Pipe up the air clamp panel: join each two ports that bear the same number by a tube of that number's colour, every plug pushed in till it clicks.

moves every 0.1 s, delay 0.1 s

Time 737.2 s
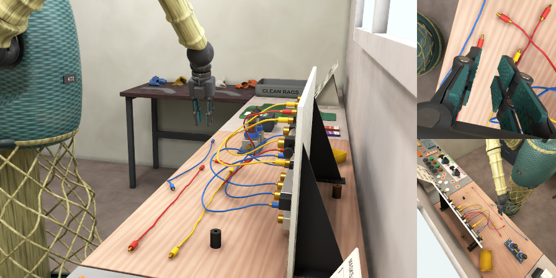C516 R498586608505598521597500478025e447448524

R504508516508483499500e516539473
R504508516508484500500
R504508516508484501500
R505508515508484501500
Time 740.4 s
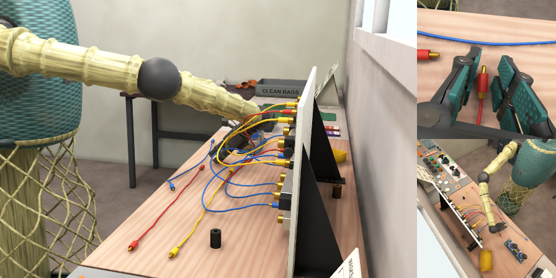C516 R510628635440571536552500586025e470543531

hold
R500501500500500500490
R500501500500500500490
R500501500500500500477
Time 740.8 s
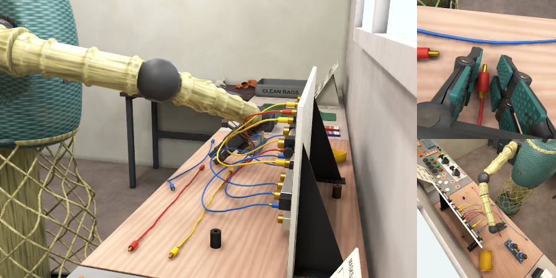C516 R511629635440571536552500586016e469543532

hold
hold
hold
hold
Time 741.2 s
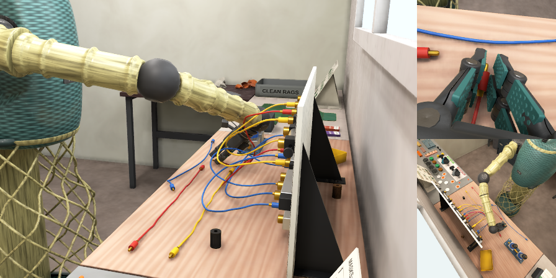C516 R511629635440571536552500586013e469543532

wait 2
Re500497500
Re503486505
Re505474511
R499501501e505471514
Re504470516
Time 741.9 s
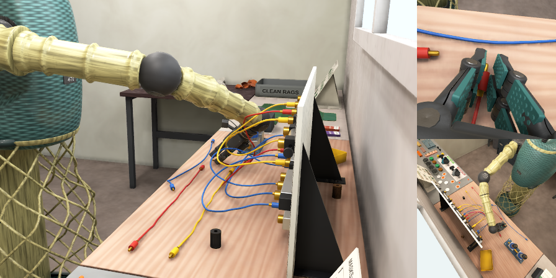C516 R511629635440571537552500586013e471538534

Re503472517
Re503475519
Re502475520
Re502475521
